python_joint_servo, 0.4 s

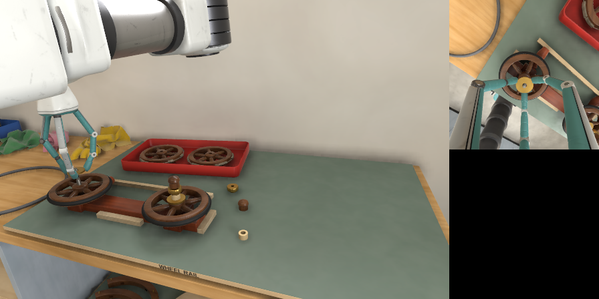R joints 93 14 -94 99 -89 87 -14, 409 91 112, 0 0 -100, 15 -99 0, 34, tips 0 -23 199, 20 13 199, -20 12 199. Torso joints 376. Base. Camera -73 -492 415, 86 34 -38, 35 -94 -6
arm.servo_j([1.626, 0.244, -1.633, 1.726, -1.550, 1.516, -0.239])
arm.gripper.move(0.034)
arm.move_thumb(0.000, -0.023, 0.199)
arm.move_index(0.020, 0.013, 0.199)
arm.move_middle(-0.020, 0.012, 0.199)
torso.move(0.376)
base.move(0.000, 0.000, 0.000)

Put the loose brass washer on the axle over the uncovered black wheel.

arm.servo_j([1.585, 0.243, -1.663, 1.724, -1.597, 1.479, -0.238])
arm.gripper.move(0.019)
arm.move_thumb(0.000, -0.017, 0.198)
arm.move_index(0.011, 0.006, 0.196)
arm.move_middle(-0.012, 0.009, 0.197)
